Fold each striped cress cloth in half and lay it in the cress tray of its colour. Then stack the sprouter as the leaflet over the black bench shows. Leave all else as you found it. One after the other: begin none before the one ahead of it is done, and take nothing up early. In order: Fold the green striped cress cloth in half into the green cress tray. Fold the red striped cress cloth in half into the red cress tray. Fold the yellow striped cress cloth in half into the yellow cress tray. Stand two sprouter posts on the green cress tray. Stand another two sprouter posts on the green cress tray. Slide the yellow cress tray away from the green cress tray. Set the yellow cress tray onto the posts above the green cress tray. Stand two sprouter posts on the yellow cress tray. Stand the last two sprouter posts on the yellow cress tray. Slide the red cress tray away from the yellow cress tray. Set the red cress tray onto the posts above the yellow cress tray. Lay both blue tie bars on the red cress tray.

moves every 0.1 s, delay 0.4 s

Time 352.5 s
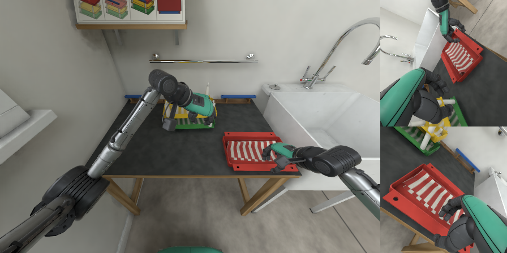C543 R581617319502600501494499600032t515523624i523571625m506570625r490540566l478539559e613586216 L513583344500591542400500501023t515472624i524434625m506434625r490460566l479461560e437585282 E500533

R501496506503488498500t501507498i500497499m500496498r500500498l501500498 L514512500e501496504
R501496507503488497500t500501500i500499500m500499500r500500499l501500500 L515511500e501495503
R501497506503488497500t500504500i500498500m500498500r500500499l500500499 L514511499e501495504
R501497506503488497500t500506499i500497500m500497500r500500497l500500497 L514510500e503496503
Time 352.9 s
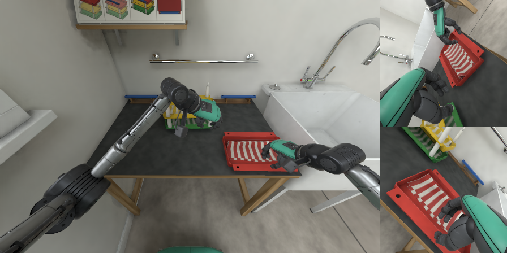C543 R582615321505600506477495597025t515527624i523567625m506567625r490540566l478539560e615583217 L520588344500591542400500501024t515472624i524434625m506434625r490460566l479461560e437584283 E500533

R502498506502488498500t500498500i500501500m500501500r500500501l500500501 L513511500
R501498507502488498500 L513510499
R501498507503488498500l500500502 L512510499
R501498506503488497500t500497501 L512510499500501500500
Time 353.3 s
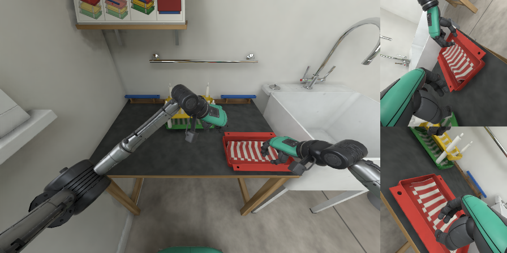C543 R582614324507599511460493591020t515530624i523565625m506565625r490540565l479539559e618579219 L526593344500591542400500501024t515472624i524434625m506434625r490460566l479461560e438582285 E500533

R501499506503488497500 L511510499
R501499506503488497500 L510510499
R501500506503488498500 L508510499
R501499506503488498500 L507509500
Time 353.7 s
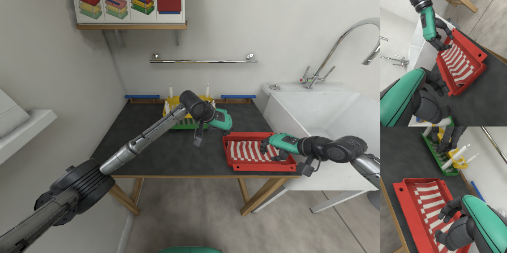C543 R583613327508598515445492583022t515529624i523566625m506566625r490540566l479539560e620576221 L531597344500591542400500501024t515472624i524434625m506434625r490460566l479461560e441582285 E500533

R500499506503488497500 L507508500
R500500506503488497500 L507508500
R500500506503488497500 L507509500
R501500506502488498500 L507508500
